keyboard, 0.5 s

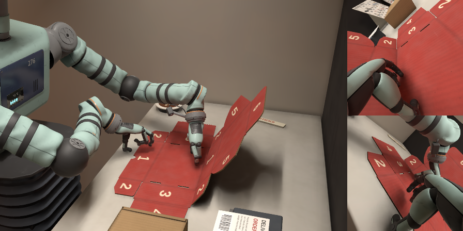R -106 657 1100, 25 97 3, 96 -26 9, 36, tips 13 6 94, 13 73 95, 5 37 62. L 65 662 1046, 1 100 -1, -13 1 99, 37, tips 13 -5 94, 12 -73 95, 5 -36 62. Base. Camera 1467, 0 44 90, 100 0 0

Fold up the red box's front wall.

R> d17 f3 s4 i1 l2 thumb 0 -1 0 L> x1
